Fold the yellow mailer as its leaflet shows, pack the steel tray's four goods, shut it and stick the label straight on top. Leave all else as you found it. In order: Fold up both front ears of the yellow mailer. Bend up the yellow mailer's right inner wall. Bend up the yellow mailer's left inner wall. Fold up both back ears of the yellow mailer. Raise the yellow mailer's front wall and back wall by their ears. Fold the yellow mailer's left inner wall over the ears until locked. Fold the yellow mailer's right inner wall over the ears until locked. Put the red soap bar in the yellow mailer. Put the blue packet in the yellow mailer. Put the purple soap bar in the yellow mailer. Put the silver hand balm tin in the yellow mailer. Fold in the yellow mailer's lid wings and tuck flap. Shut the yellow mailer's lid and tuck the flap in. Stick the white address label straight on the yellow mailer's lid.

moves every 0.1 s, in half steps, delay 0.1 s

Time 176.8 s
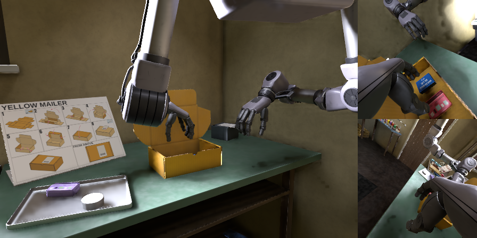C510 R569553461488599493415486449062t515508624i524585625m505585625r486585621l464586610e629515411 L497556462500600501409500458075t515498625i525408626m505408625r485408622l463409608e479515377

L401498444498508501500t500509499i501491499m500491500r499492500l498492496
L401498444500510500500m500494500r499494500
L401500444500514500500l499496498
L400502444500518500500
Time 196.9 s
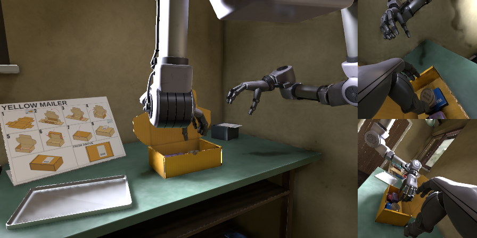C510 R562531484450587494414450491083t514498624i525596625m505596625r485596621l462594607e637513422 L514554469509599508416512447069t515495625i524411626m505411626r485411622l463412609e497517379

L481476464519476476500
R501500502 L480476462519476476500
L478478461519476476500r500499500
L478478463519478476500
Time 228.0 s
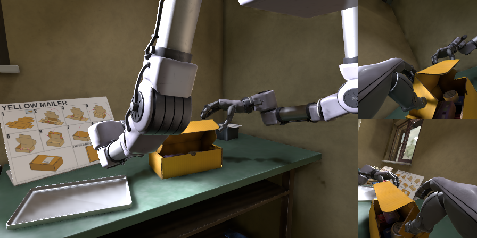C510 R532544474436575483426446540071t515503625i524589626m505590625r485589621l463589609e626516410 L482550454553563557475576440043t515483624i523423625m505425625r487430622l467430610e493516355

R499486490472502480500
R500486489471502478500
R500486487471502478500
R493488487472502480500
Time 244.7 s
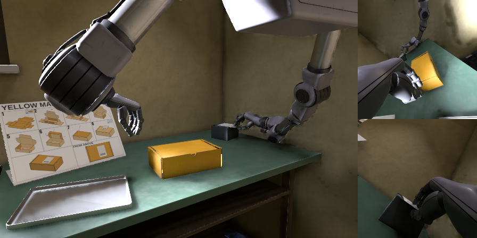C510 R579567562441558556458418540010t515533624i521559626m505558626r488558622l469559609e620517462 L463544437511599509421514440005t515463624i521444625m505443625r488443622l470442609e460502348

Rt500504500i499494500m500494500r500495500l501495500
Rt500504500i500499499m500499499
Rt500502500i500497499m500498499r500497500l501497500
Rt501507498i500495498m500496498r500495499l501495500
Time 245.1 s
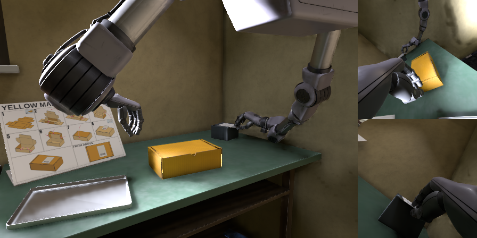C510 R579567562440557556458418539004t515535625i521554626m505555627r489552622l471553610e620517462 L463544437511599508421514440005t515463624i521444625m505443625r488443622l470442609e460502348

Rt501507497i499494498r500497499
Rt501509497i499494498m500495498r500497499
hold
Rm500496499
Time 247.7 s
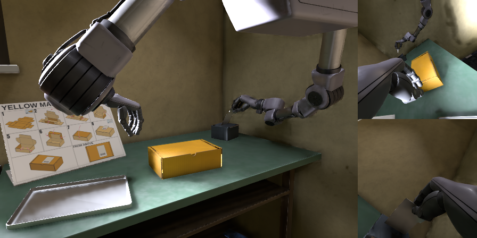C510 R574543566441558556458418540000t515541624i521551626m505552626r489547620l472548610e629518456 L462544437511599508421514440005t515463624i521444625m505443625r488443622l470442609e460502348

R499484498
R500496500
hold
hold
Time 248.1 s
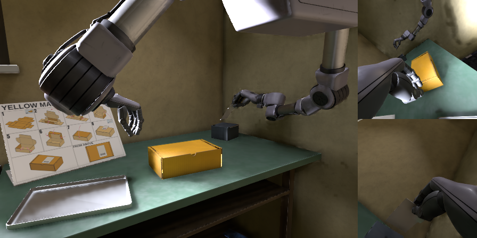C510 R574538566441558556458418540000t515541624i521551626m505552626r489547620l472548610e631518455 L462544437511599508421514440005t515463624i521444625m505443625r488443622l470442609e460502348

hold
hold
B498504497
B496512490
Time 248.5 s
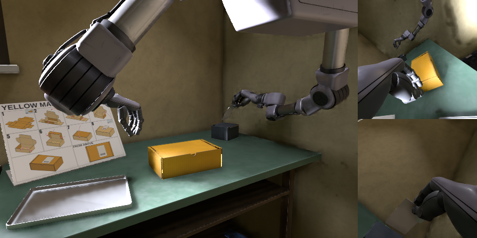C510 R575538566441557556458418540000t515541624i521551626m505552626r489547620l472548610e631518455 L463544437511599508421514440005t515463624i521444625m505443625r488443622l470442609e460502348

B494521483
B491529476
B489536470
B487543464
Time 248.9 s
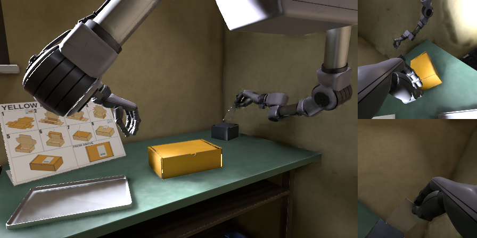C510 R577538560443557559460418541000t515541624i521551626m505552626r489547620l472548610e628518446 L459544437512599508418514444005t515463624i521444625m505443625r488443622l470442609e452502347

B485550459
B484555455
R498500501 B483561450
B483564447
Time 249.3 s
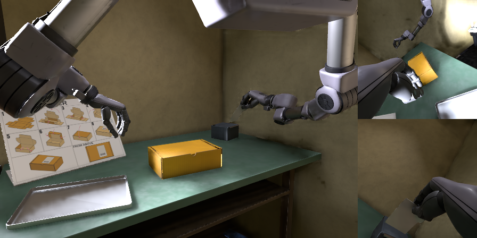C510 R581538543451558565465418546000t515541624i521551626m505552626r489547620l472548610e619518424 L450544434513599506412514454005t515463624i521444625m505443625r488443622l470442609e432502346

B482568444
B481569443
B481569443
B481567444
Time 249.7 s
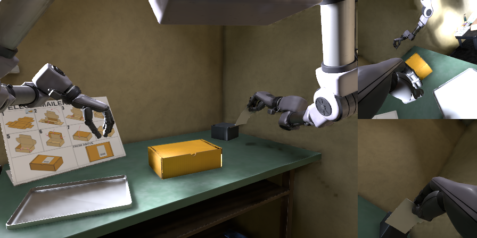C510 R583538519462558572473418551000t515541624i521551626m505552626r489547620l472548610e601518396 L436544434513599504406514469005t515463624i521444625m505443625r488443622l470442609e404502350

B482565446
B483562449
B484559452
B485555455
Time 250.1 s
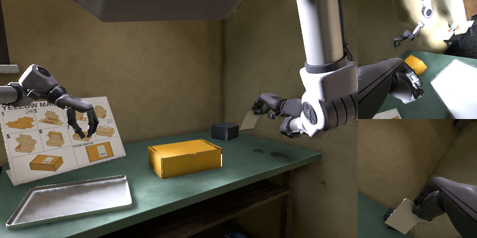C510 R582538495474558578482418555000t515541624i521551626m505552626r489547620l472548610e579518371 L422544435514599502402514485005t515463624i521444625m505443625r488443622l470442609e378502358

B486548460
B487541465
B489534471
B492526478
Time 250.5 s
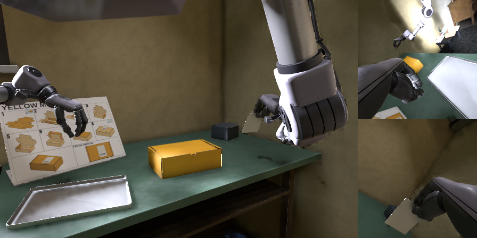C510 R578538478484557580489418556000t515541624i521551626m505552626r489547620l472548610e560518355 L412544438514599500401514497005t515463624i521444625m505443625r488443622l470442609e358502366

B495519484
B497510492
hold
hold
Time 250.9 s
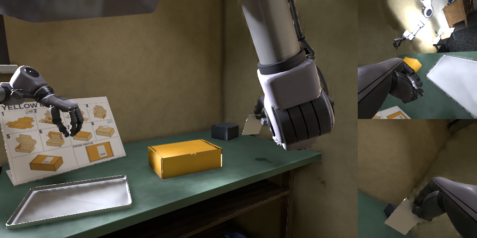C510 R576538471488557581492418557000t515541624i521551626m505552626r489547620l472548610e552518349 L408544440514599500401514502005t515463624i521444625m505443625r488443622l470442609e351502371

hold
hold
hold
hold
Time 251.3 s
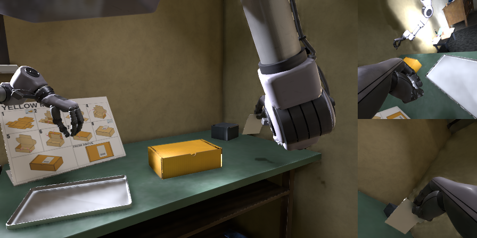C510 R576538471488557581492418557000t515541624i521551626m505552626r489547620l472548610e552518349 L409544440514599500401514502005t515463624i521444625m505443625r488443622l470442609e351502371

hold
R470498500503498503500t502509496i499492496 L528504507498496494500
R440496498505494507500 L556508514496494489500
R416492496507490508500 L579512519497492484500
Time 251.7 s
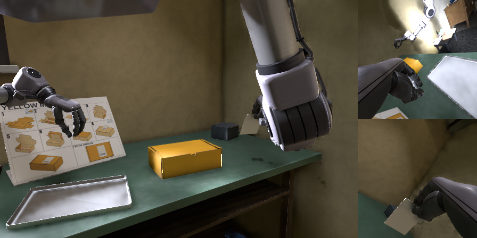C510 R572538471486556582492417556000t515540623i521551625m505552626r489547620l472548610e551519349 L412545441517599499401517500005t515463624i521444625m505443625r488443622l470442609e353504371

R407484495508488506500 L590512521496490482500
R401478491508488504500 L595512523495488480500
R400474487508488504500 L598512525495488479500
R404472485509488501500 L595514522495488480500
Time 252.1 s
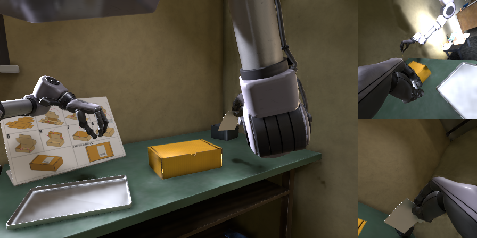C510 R551534470478551583491414551000t515540623i521551625m505552626r489547620l472548610e541522346 L432547445530595497405530492005t515463624i521444625m505443625r488443622l470442609e370515373

R401472484508488499500 L597514521495488480500
R398482483503488497500 L597512523495488480500
R402496486499488496500 L595514523495488480500
R404516492494488496500 L595514523497488480500
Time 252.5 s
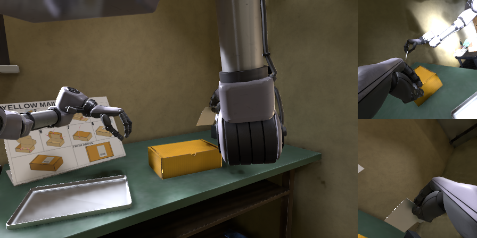C510 R530529467472549583486413547000t515540623i521551625m505552626r489547620l472548610e529525341 L454550450544590496411543483005t515463624i521444625m505443625r488443622l470442609e388522375

R411534495490488495500 L593514522497488480500
R428540494487490494500 L595514522495488480500
R449536493488492496500 L595514522495488480500
R475522496 L581510518497490484500
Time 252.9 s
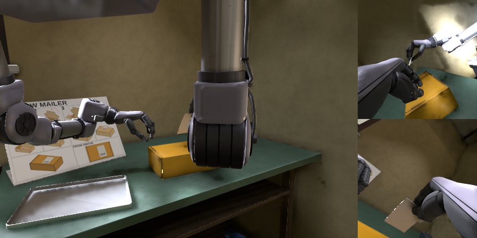C510 R512536465469555577479417551000t515540623i521551625m505552626r489547620l472548610e518526341 L475553455557582497420554474005t515463624i521444625m505443625r488443622l470442609e406524377

L564510513497492486500
R500502500498498501500 L535506509
L514502504
L503500501500498500500
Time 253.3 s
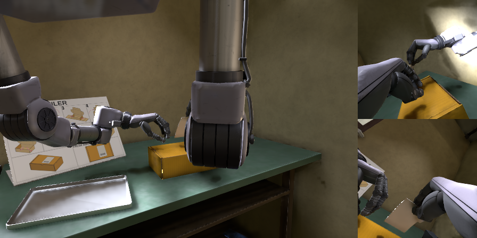C510 R511538465467557575478418553000t515540623i521551625m505552626r489547620l472548610e516526341 L487555457563577498426560469005t515463624i521444625m505443625r488443622l470442609e416523379

hold
hold
hold
R495518504506506498500
R492536507510510499500
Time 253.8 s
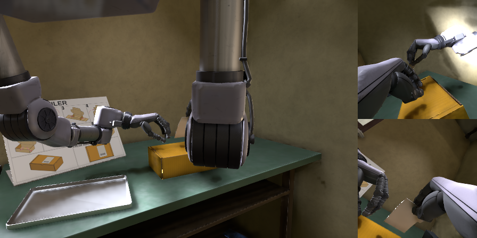C510 R510538465467557575478418553000t515540623i521551625m505552626r489547620l472548610e516526341 L487555457564577499426560468005t515463624i521444625m505443625r488443622l470442609e417523379

R491542505508510499500
R498536501506508498500t502509497i499493497m500496497r500501500
R504532494
R504530488 L501500502
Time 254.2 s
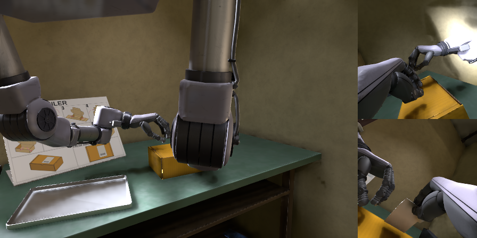C510 R509545466473553580481415549000t515540623i521551625m505552625r489547620l472548610e511525342 L487555457563577499426560468005t515463624i521444625m505443625r488443622l470442609e417523379

R505528485 L506502511
R507528485 L512506521
R507528485 L516506526
R507530485 L515506524500502500500
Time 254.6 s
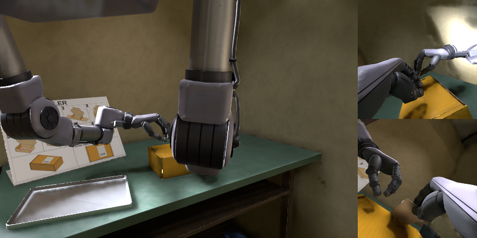C510 R511552463474553581481415549000t515540623i521551625m505552625r489547620l472548610e511525341 L488555459564577499426560469005t515463624i521444625m505443625r488443622l470442609e418522381

R505530485 L513508525
R504528488 L512508523
R506526492 L510504516
R504524494 L504500505
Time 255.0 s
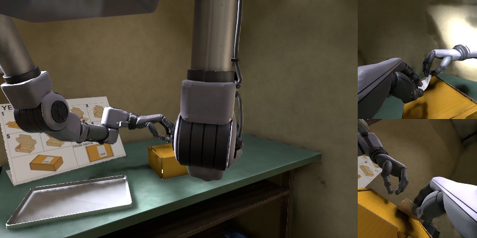C510 R512558460474553581481415549000t515540623i521551625m505552625r489547620l472548610e512526340 L491557465564577498426560469005t515463624i521444625m505443625r488443622l470442609e420520388

R501514497
R499506498
hold
hold
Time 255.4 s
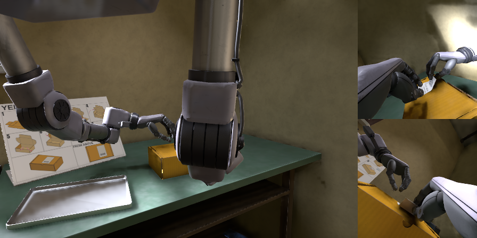C510 R512561459474553581481415549000t515540623i521551625m505552625r489548621l472548610e512526340 L491557465564577498426560469005t515463624i521444625m505443625r488443622l470442609e420520388

R500502500500496500500 L520504514
R502502499500492500500 L540510528
R503500501500492500500m500497499 L553510536
L550514533
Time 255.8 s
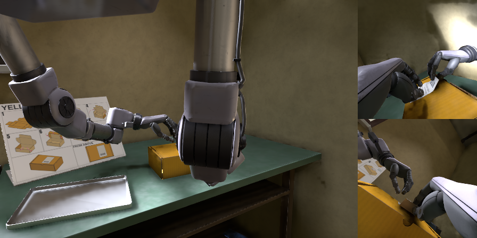C510 R513561459472553580479415549000t515540623i521551625m505552624r489548621l472548610e514526341 L496558468564577498426560469005t515463624i521444625m505443625r488443622l470442609e423517392

L536516523
L517518513
L508522504
Rt501507498i500494498m500498499 L505522502
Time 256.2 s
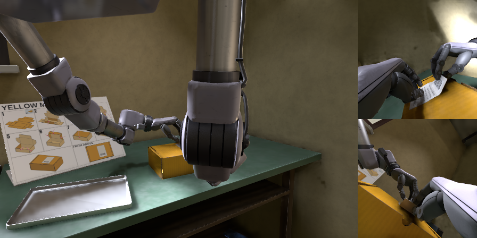C510 R513561459470553579478415549000t515540623i521551625m505552625r489548621l472548610e515526341 L503561473564577498426560469005t515463624i521444625m505443625r488443622l470442609e429511402

Rt500502499i500498499m500499499 L503514501
Rt500499500i500501500m500501500r500501500
Rl500501500 Lt498504501
Rt500499500i500501500m500501500r500502500l500502500
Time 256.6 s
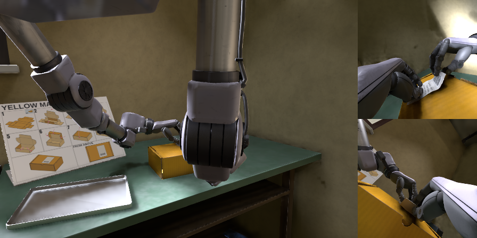C510 R513561459470553579478415548000t515539623i521552625m505552625r489548621l472548610e515526341 L504564474564577498426560469001t516459623i521444625m505443625r488443622l470442609e430510404

Rt500499500i500501500m500502500 Lt498506502
Rt500498500i500502500m500502500r500502500l499503500 Lt498507502
Rt500498500m500502500l500502500
R501498497 Lt497508502
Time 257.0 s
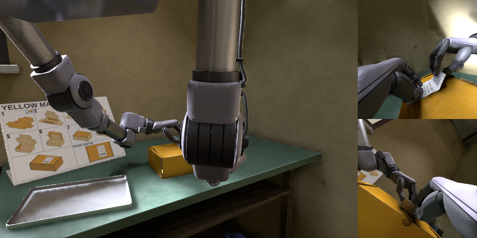C510 R513561459470553579478415548001t515538623i521553625m505554625r489550621l471550610e515526341 L504564474564577498426560469001t516459623i521444625m505443625r488443622l470442609e430510404

R504496488t500494500i500505500m500505500r500506500l499505500 Lt497509502
R509492478t500492500i501507500m500507500r499509501
R511490473496500499500t500492500r499510501l499507500 Lt497510502
R510490475490496497500t500497501m500503501l499505500 L498502494t497510502
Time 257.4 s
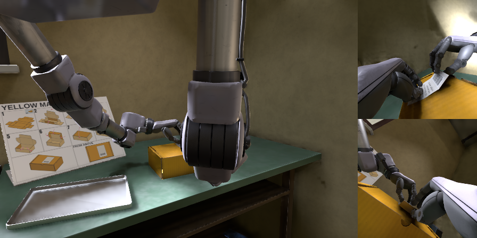C510 R513560457470553579478415548011t515532623i521558625m505558625r488556621l470555609e515526339 L504564474564577498426560469001t516460624i521444625m505443625r488443622l470442609e430510404

R501492491482492491500t500497501i500505501m500505501r499506500l498510500 L487486488t497511502
R495494504476488485500t500495500i501508500m500507500r499508500 L474472473500500500500
R493496509471488485500t500494500i501508500m500508500r499508500l498508500 L457478450t499505501
R493496511469486484500t500496500m500505500l499507500 L449492429t502496499
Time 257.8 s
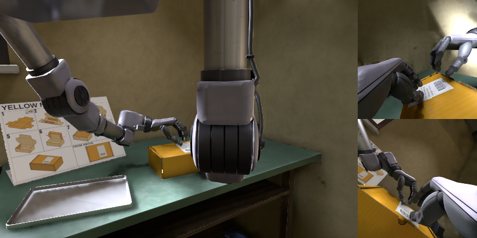C510 R514559454470564571471423557023t515527624i522565626m505565625r488565621l468564609e519526335 L502561471563577499426560469011t513469625i521444625m505443625r488443622l470442609e428514398

R493496511469486484500t500499500 L447502423t502493499
R493496511467486484500 L453504434
R491496512467486484500 L470510458
R492496513467486484500 L483516476
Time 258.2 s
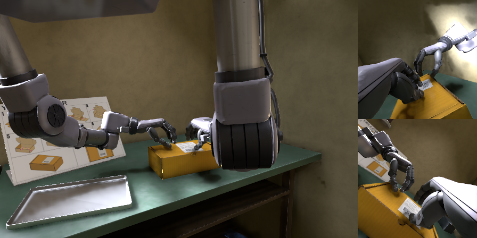C510 R512559456473582551456443569032t515523624i523570625m505570625r487570622l467571609e527525339 L491560457563577499426560469006t514464625i521444625m505443625r488443622l470442609e420522380

R493498515469488484500 L492522490t501499500
R492498513469488484500 L494524496
R489498512467486484500
R492498513467486484500 L500506500
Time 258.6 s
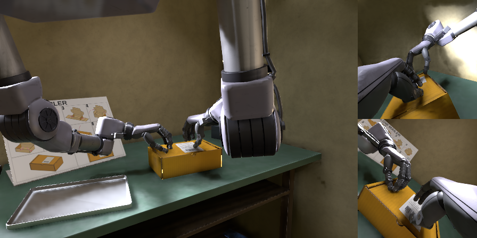C510 R511559458480594527444466575032t515523624i523570625m505570625r487570622l467571609e531524349 L488564453564577498426560469002t515461624i521444625m505443625r488443622l470442609e418523377

R492498513469486484500 Lt499504501
R492498513469486484500 Lt498505501
R489502512469488484500 Lt498506501
R489506512471488485500 Lt498507501
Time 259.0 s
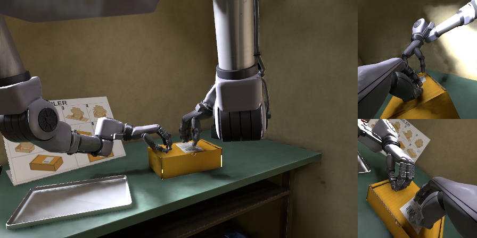C510 R509559460490600502433492574032t515523624i523570625m505570625r487570622l467571609e530521364 L488564453564577498426560469000t516459623i521444625m505443625r488443622l470442609e418523377

R491514512480492490500 Lt498507502
R496522508490496495500 Lt498508502
R502522493 L501504497
R506516481 Lt497508502
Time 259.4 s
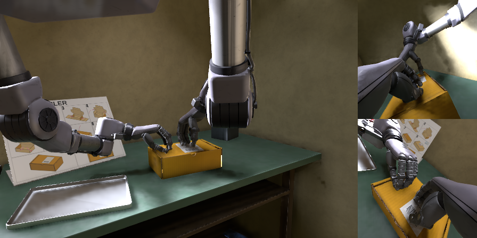C510 R508562461499599487429508570032t515523624i523570625m505570625r487570622l467571609e528517374 L488564453564577498426560469002t516460623i521444625m505443625r488443622l470442609e418523377

R514510467 Lt497509502
R518506462
R532506470 Lt497510503
R540506486 Lt497511503
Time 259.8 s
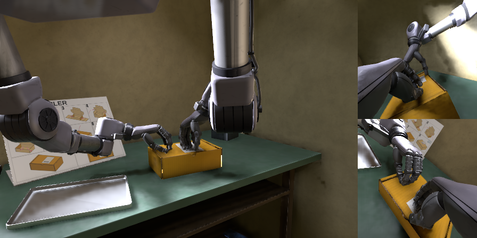C510 R511564456499599487429508570031t515523624i523570625m505570625r487570622l467571609e529519368 L488564453564577498427561469002t515460623i521444625m505443625r488443622l470442609e418523377

R536504513
R525504534 Lt497512502
R503502550
R485500554m500503502 Lt497513502
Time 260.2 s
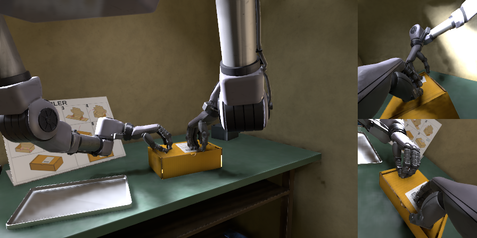C510 R517564458498599487429508570030t515523624i523570625m505568624r487570621l467571609e534518370 L488564453564577498427561469002t515460624i521444625m505443625r488443622l470442609e418523377

R475500556m500504502
R473500554m500505502 Lt497513503
R469500549m500506502
R463500539m500507502 Lt497513503
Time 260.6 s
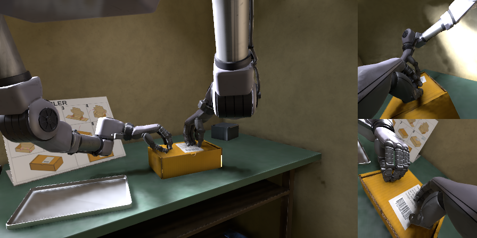C510 R513564469499599487429508570030t515523624i523570625m505567624r487570621l467571609e531512382 L489564453564577499427561469003t515461624i521444625m505443625r488443622l470442609e418523377

R457502509
R458504479m500507502 Lt497514502
R482506455m500506502
R506504445t500498500i500503500m500508502r500503500l500502500 L499506496t496516502i500498500m500498500r500498500l500498500
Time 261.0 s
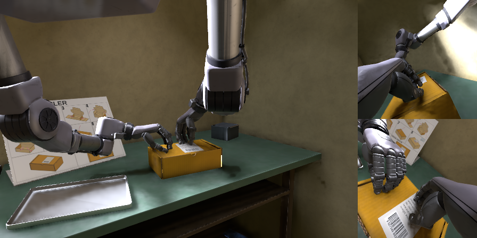C510 R505563473499599487429508570032t515523624i523570625m505570625r487570621l467571609e526511385 L489564454564577498427561469003t516462624i521444625m505443625r488443622l470442609e418523377

R520494448t500494500i501506500m500510501r499506500l499506500 L499496496t496521502i501494500m500495500r499495500l499495500
R519484459t500491500i501509500m500512500r499509500l498509500 L496486495t496525501i501491500m500492500r499491500l498492500
R518468474t500489500i501510500m500510499r499510500l498508500 L493474492t498528500i501490500m500490500r499491500l498491500
R518456485t500490500i501510500m500505499r499510500l499507500 L490464491t499527498i501489500m500489500r499490500l498490500
